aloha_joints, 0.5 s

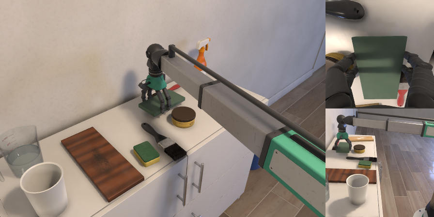R joints 59 241 241 0 -90 -16, 543 -826 47, 0 0 -100, 73 -68 0, 103, tips 18 -59 148, 18 60 148, -18 59 148, -18 -60 148. Torso joints 764. Camera 471 187 708, 3 -83 -56, -100 -4 0
[1.033, 0.241, 0.241, 0.001, -1.571, -0.285, 0.82, 0.018, -0.059, 0.148, 0.018, 0.060, 0.148, -0.018, 0.059, 0.148, -0.018, -0.060, 0.148, 0.764]

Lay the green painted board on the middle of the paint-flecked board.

[1.032, 0.241, 0.241, -0.001, -1.570, -0.284, 0.70, 0.018, -0.021, 0.146, 0.018, 0.000, 0.138, -0.018, 0.000, 0.139, -0.018, 0.000, 0.139, 0.802]
